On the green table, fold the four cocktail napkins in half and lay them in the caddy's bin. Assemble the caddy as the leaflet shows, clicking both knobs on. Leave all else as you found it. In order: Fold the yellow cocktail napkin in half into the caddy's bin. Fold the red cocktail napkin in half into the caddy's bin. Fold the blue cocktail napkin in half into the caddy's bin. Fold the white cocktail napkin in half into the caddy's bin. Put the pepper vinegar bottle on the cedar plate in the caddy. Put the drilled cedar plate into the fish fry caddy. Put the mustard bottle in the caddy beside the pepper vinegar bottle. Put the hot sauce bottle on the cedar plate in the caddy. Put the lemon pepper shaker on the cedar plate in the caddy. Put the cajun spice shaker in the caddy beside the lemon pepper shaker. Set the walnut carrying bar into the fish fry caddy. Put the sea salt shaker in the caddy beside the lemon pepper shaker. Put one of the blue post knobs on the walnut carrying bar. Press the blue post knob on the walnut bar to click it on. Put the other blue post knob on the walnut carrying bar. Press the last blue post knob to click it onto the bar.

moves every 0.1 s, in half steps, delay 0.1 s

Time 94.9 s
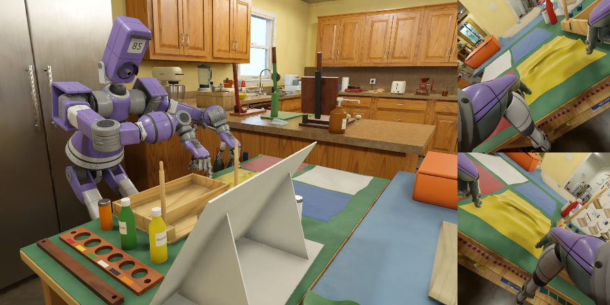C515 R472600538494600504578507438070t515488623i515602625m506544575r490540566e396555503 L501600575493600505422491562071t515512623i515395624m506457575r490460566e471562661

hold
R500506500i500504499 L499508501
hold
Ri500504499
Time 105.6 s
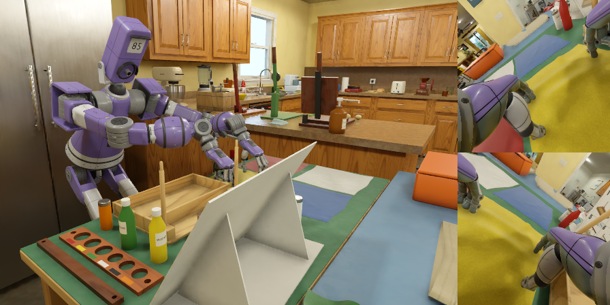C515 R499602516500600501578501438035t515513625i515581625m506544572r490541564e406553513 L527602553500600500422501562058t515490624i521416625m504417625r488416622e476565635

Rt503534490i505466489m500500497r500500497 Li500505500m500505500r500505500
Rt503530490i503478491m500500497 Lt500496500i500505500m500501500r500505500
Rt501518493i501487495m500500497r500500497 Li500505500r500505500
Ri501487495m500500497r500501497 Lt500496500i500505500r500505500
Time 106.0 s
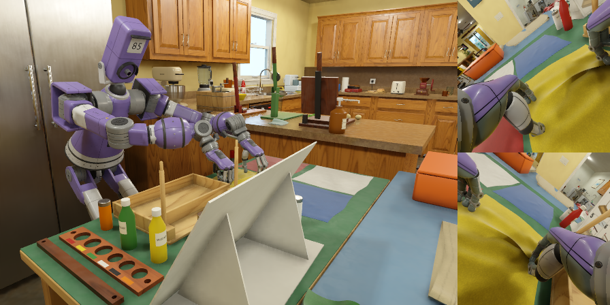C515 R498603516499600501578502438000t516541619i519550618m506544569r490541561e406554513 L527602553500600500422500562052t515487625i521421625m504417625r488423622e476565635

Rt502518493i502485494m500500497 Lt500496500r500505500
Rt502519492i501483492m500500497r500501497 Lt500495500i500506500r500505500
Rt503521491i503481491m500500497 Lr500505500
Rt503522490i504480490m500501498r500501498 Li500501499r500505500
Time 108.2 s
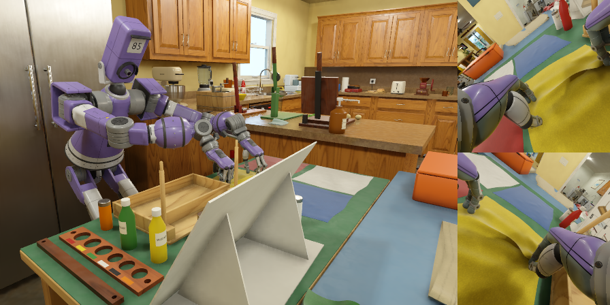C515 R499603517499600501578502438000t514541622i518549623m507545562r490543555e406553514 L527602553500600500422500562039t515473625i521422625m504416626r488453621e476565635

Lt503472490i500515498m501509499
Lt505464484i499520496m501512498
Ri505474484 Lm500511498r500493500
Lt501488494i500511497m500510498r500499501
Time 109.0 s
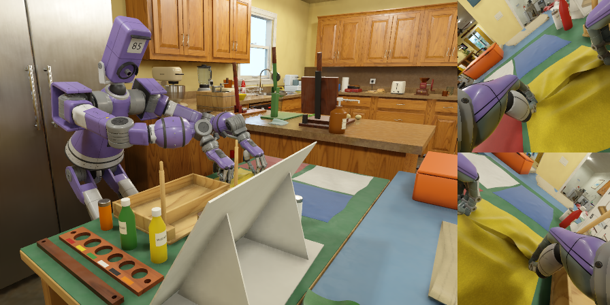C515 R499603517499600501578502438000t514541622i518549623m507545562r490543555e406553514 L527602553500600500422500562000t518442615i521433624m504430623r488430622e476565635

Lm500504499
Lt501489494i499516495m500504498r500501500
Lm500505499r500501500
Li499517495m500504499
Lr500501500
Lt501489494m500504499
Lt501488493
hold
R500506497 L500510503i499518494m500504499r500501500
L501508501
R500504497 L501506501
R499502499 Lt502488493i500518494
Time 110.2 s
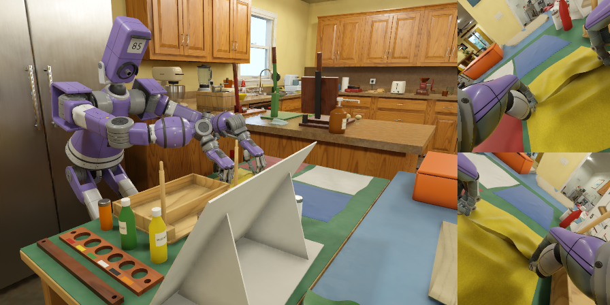C515 R499603517499600501578502438000t513542622i518549623m507545562r490543555e406553514 L527602553500600500422500562000t517442616i520433625m504434623r488434621e476565635

R500500497 L500504503
R500498497 L500500503
R500494500 L501498501t502487493
R500492500 L500498500i499518494m500503499r500501501
R500490500 L500492500
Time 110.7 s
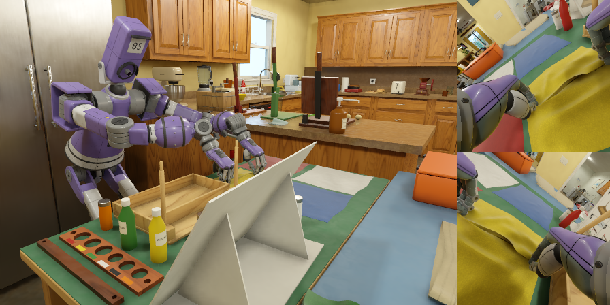C515 R498602516498600501578502438000t512542622i518549623m507545562r490543555e406553513 L527602553499600500422499562000t517440616i521437624m504436623r488435621e476565635

R500488500 L500488500t503487492i500516495m500503500r500502500
R500488500t503501502i499502502m500499512r500497511 L500486500t503487492i500517494
R500492500 Lt503487492
Ri499500501 Lt499516508i499501501m500498502r500503500
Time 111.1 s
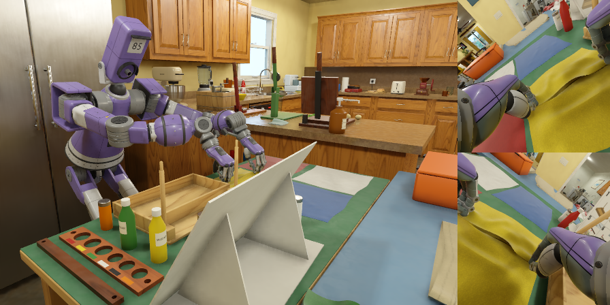C515 R498600516498600501578502438000t513541624i517551625m507543568r490541561e406552513 L527599553499600501422499562000t516440617i522436625m504437623r488436621e476564635

Rt503515494i503486494m500500501r500500501 Lt499514508i499503501m500501502r500504500
Rt502510497i502491497m500500497r500500497 Lr500504500
Rt501506499i500496499 Lt500505503i500506500m500504501r500505500
Rt501504499m500500497r500500497 Li500506500m500504500r500504500
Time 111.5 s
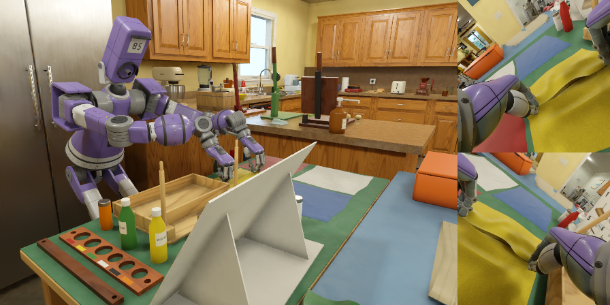C515 R498600516498600501578502438000t514541624i519551626m507544572r490540564e406552513 L527599553499600501422499562000t515453624i521439626m504438625r488440621e476564635

Rm500500497r500500497 Lt500499500i500506500m500505500r500505500
Rr500501498 Li500507500m500505500r500505500
Li500507499m500505500r500505500
Li500509498m500505500r500505500
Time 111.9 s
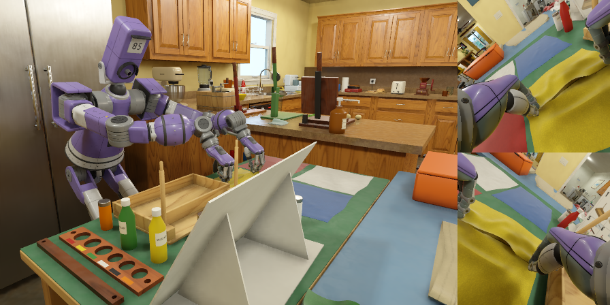C515 R498600516498600501578502438000t513541625i517551626m507544569r490540561e406552513 L527599553499600501422499562000t514455625i521444627m504444625r488446622e476564635

Ri501496499 Li500508498m500505500r500505500
Lm500505500r500505500
Ri501497499 Lm500506500
Lt502490497i499506498m500502499
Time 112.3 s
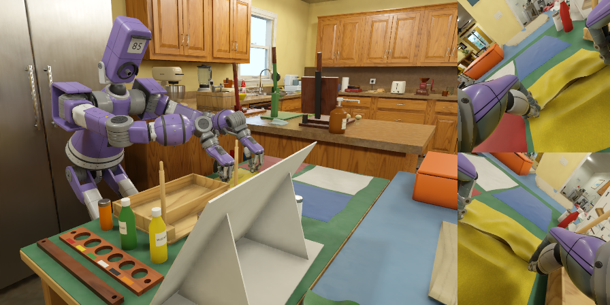C515 R498600516498600501578502438000t513541625i517551626m507544568r490541561e406552513 L527599553499600501422499562000t514457626i522449626m504449626r488452622e476564635

Rt501504498 Lt503476491i498513495m501505497
Rt501503499i500501500m500500501r500500501 Lt505464483i497520491m501509494
Rt501503499m500500503r500500503 Lt506462480i496523489m501510494
Ri500501500m500500504
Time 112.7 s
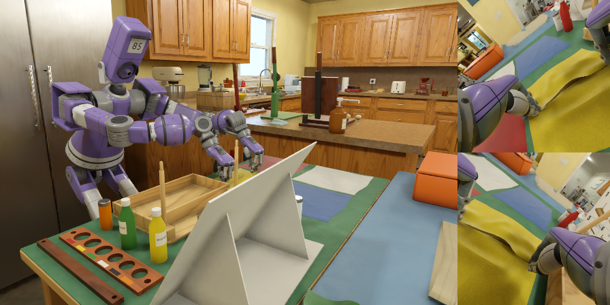C515 R498600516498600501578502438000t513539625i518550625m507544569r490541561e406552513 L527599553499600501422499562000t513453624i522450625m504450625r488454622e476564635

Rt501503499i500502500r500500503
hold
Rm500500501
hold
Rt501504499
Ri500501500
hold
Ri500502500
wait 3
R497484503t501503499 L497484503
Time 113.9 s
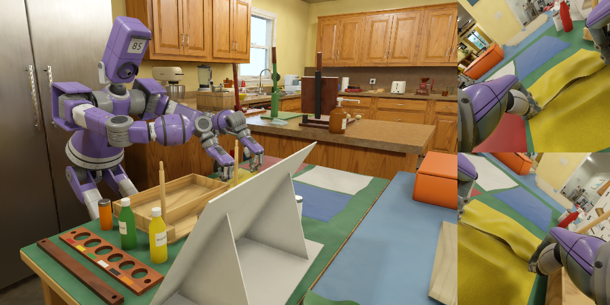C515 R498600516498600501578502438000t513539625i518550625m507544573r490541565e406552513 L527599553499600501422499562000t513451624i522452625m504449626r488454622e476564635

R493470504 L496470507
R483466511 L487466516501500501500
R470478521501500501500 L476478527503500503500
R448486536503500503500t500490502i498516504 L458486546503500503500
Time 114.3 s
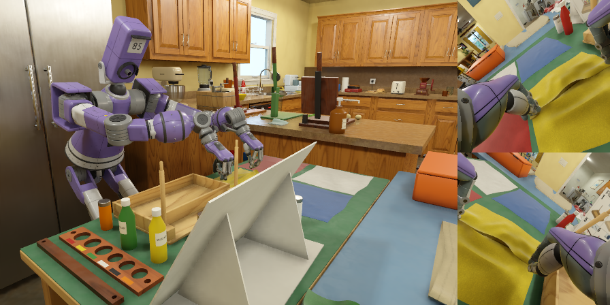C515 R496594518499600501578502438000t513539624i518550625m507544573r490541565e404550510 L525594555499600501422498562000t513451624i522452625m504449626r488454622e477562638

R428490547503500506500t500466502i497536503m500500501r500499501 L441490563503500506500t502503501i499498500m500501500r500496500
R420494553503500506500t501450498i498554498e469506466 L435494568t502506501
R424498551t501458496e472506472 L438500565503500503500
R431506544503500503500i500527494e476510479 L444506557503500503500m500501499
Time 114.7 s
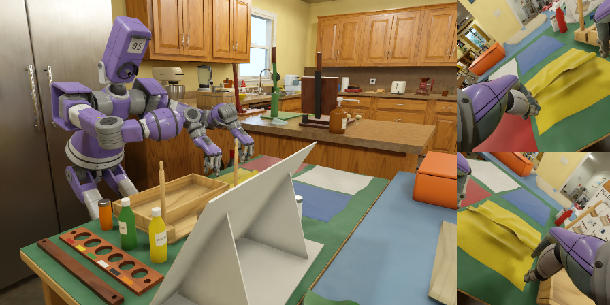C515 R482592528497600503578504438050t514501626i515590628m507544574r490540566e398552503 L513592567497600503422496562000t513455625i522448626m504449626r488450622e474561653

R441512537t501492498i500510497 L452510548501500504500t503490496i499507498m501503498
R455512529501500504500 L464512540501500504500t502492496i499506498m500502498
R468510521501500504500 L473510530t502498498i500503499m500501499
R482508513t500501500 L485506516t501500500i500501500m500501500
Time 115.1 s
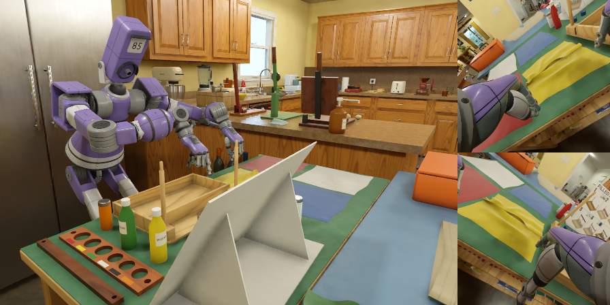C515 R471594535496600504578506438073t515487623i516606624m507544574r490540566e394555501 L504594577495600504422494562000t513455624i521449626m504449625r488450622e471560664

Lt502498499i500502499
Ri500499500 L500500500i500502499
Lt501499499i500501499
Lt501498499i500501499
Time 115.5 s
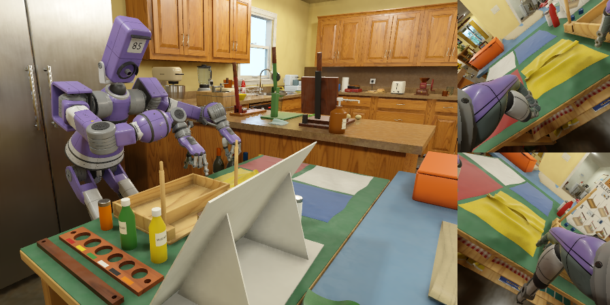C515 R469595536495600504578507438072t515488623i516605624m507544574r490540566e394555501 L503595578495600504422493562000t514456623i522449625m504450626r488450622e470559664

hold
Lt501501500i501497501m500501499
Lt500516503i501483504m501508489r500503497
Lt498533504i499465504m502512471r503515478
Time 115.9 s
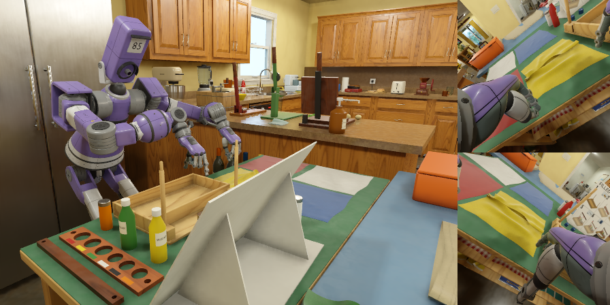C515 R469595536495600504578507438072t515488623i516605624m507544574r490540566e394555501 L503595578495600504422493562000t515459624i523444627m504452623r488450621e470559664

Lt497543501i496456499m502507457r503515458
Lt501541497i494464495m501499465r502507455
Lt502528495i495477494r499496468
Li496490497
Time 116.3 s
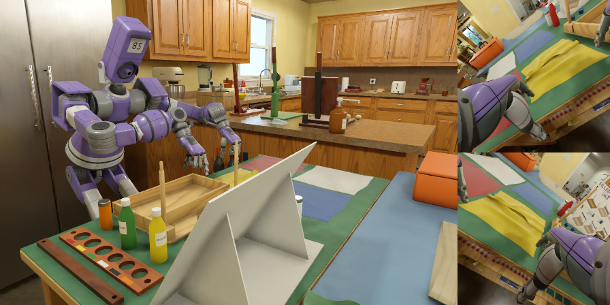C515 R469595536495600504578507438072t515488623i516605624m507544574r490540566e394555501 L503595578495600504422493562063t514507624i518399626m506458578r491463572e471559664

Li498495498m500498496
Lr500499498
Lt501500501i499499500
hold
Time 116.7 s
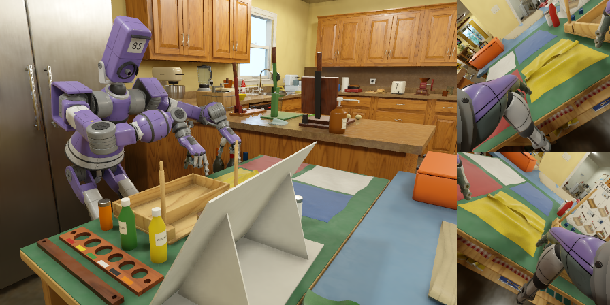C515 R469595536495600504578507438072t515488623i516605624m507544574r490540566e394555501 L503595578495600504422493562073t514513622i516394624m506456575r490460566e471559664

hold
hold
hold
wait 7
R490510504 L504512510
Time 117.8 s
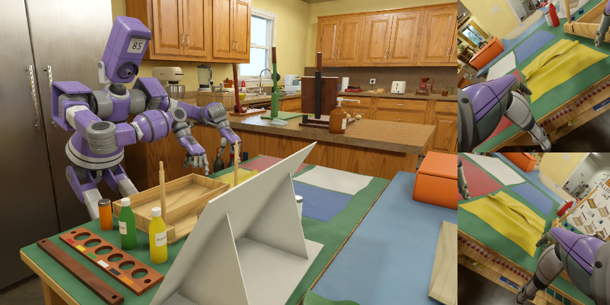C515 R469595536495600504578507438072t515488623i516605624m507544574r490540566e394555501 L503595578495600504422493562071t515512623i515396624m506456575r490460566e470559664

R483522509501498501500 L507524518501500501500
R484532507 L507534516
R494532503500500500500 L503534506
R500522500 L500522500
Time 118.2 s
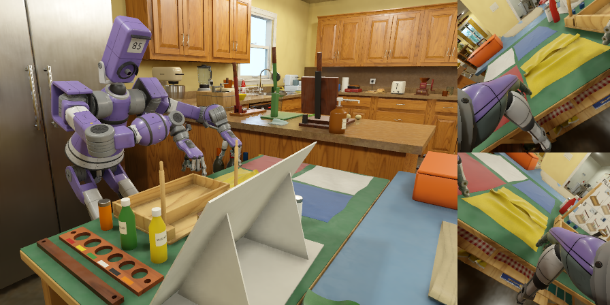C515 R467600537494600505578507438072t515488623i516605624m507544574r490540566e392559501 L504601581494600505422492562071t515512623i515396624m506456575r490460566e469560667

R500508500
R500502500
hold
Li500497499
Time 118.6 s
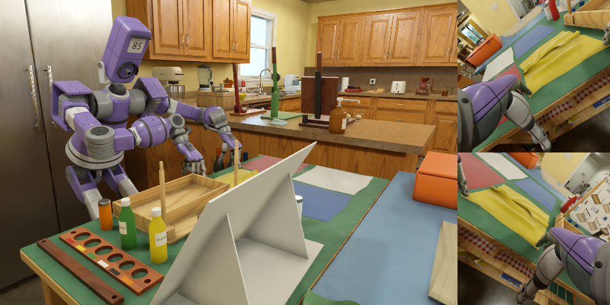C515 R467602537494600505578507438072t515488623i516605624m507544574r490540566e392559501 L504602581494600505422493562071t515512623i515396624m506456575r490460566e469561667

hold
hold
R500502500 L500502500
R500504500 L500504500i501501500
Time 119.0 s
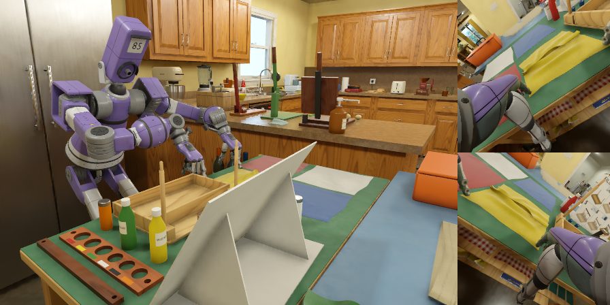C515 R467602537494600505578507438072t515488623i516605624m507544574r490540566e392559501 L504602581494600505422493562072t515512623i515393623m506456575r490460566e469561667

R500506500 L500506500i500501500
R503506503i500501500 L497506497
R506506508 L493506493
R509506511 L490504487i501502501
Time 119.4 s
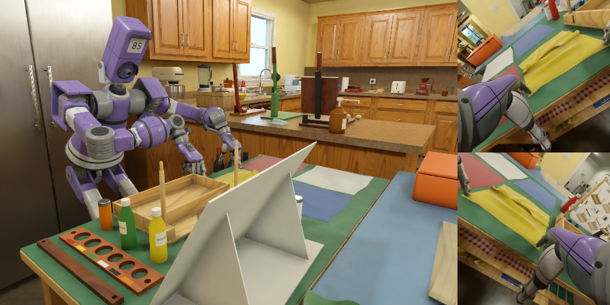C515 R467602538495600504578507438072t515488623i515606623m507544574r490540566e393560502 L504602580495600504422493562072t515512623i514393623m506456575r490460566e469561666

R510504513 L489504486i502503501
R511504514 L489504486
R510504515i502499501 L489506486i503503501
R507504513 L490506490
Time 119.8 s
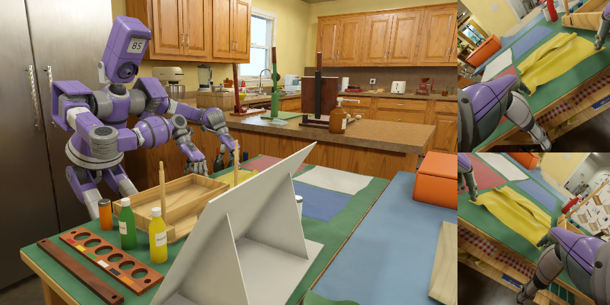C515 R469602540495600504578507438073t515488623i514607623m507544574r490540566e395560504 L502602578495600504422493562072t515512623i514394623m506456575r490460566e469562664

R504504507i503498501
Ri503498501 Li504504501
Ri504498501 L497504497i504506502
Li504508503
Li503509503
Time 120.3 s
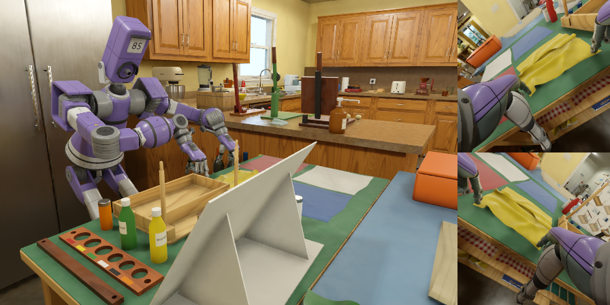C515 R470602540495600504578506437072t515488623i514605624m507544574r490540566e396560504 L501602577495600504421494561071t515512623i515395623m506456575r490460566e469563664

Li502511503
Li502512503
hold
Ri503500500 Li501511503
hold
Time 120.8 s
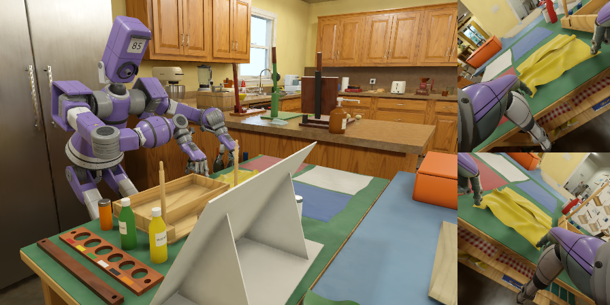C515 R470602540495600504578506437071t515488623i515605624m507544574r490540566e396560504 L501602577495600504421494562069t515512623i516399625m506456575r490460566e469563664

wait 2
Ri503501500 L496508501503502503500
hold
Li500509502
hold
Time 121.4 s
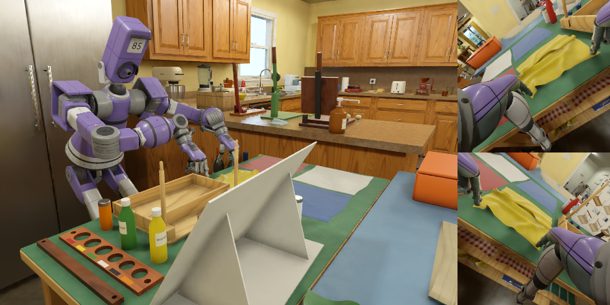C515 R470602540495600504578506437072t515488623i516605624m507544574r490540566e396560504 L501602577496600504422494562068t515512623i516400625m506456575r490460566e469563664

Li500510502
Li501509502
Li501509502
hold
Ri502501500
hold
Li501508501
hold
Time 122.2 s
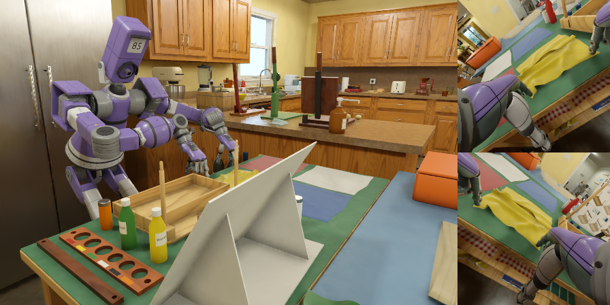C515 R470602540495600504578506438072t515488623i516606624m507544574r490540566e396560504 L501602577496600504422494562068t515512623i516400625m506456575r490460566e469563664

Li500509502
Ri502499500
Li500511503
Li501508501
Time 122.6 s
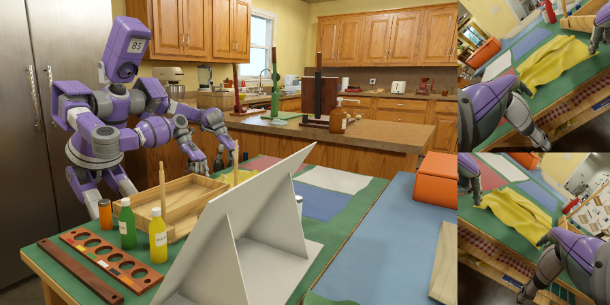C515 R470602540495600504578506438072t515488623i516607623m507544574r490540566e396560504 L501602577496600504422494562068t515512623i515401626m506456575r490460566e469563664

Li501507501
Ri501498501 Li501505501
hold
hold
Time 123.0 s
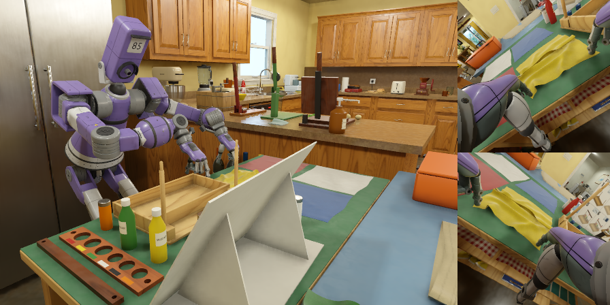C515 R470602540495600504578506438072t515488623i515607623m507544574r490540566e396560504 L501602577496600504422494562068t515512623i515401626m506456575r490460566e469563664

Ri501497501
hold
Li501505501
Ri501496501
hold
Ri502494502 Li500505501
Ri502492503
Ri501490503
Ri501489503
Ri501488503
Ri501488503
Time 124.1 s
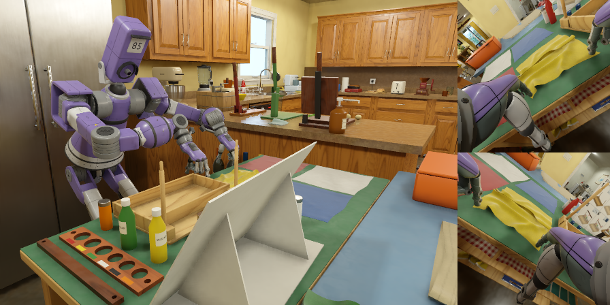C515 R470602540495600504578506438070t515488623i516602625m507544574r490540566e396560504 L501602577496600504422494562068t515512623i515401625m506456575r490460566e469563664

hold
hold
Li501506501
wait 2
Li501507502
R504506504 Li501508502
R510506504
R514506503i501492502 Li501506501
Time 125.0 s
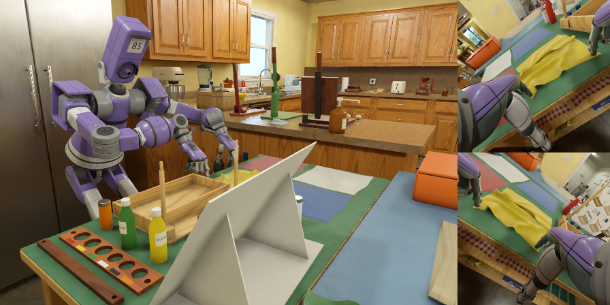C515 R471602540495600504578506438068t515488623i515599625m507544574r490540566e396560505 L501602577496600504422494562068t515512623i515401626m506456575r490460566e469563664

R516508504
R517508506
R514508506i504498501 Li501508502
R510508504i504500500
